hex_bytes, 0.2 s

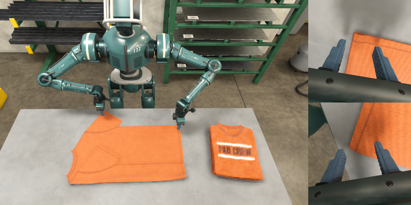R -323 1137 814, 1 100 0, 5 0 -100, 51. L 193 1132 710, 0 100 -1, 5 -1 -100, 48. Base. Camera 1974, 2 79 62, 100 -3 0

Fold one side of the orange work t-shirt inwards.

7F58188C58008008008908028268CE800800800902800800800
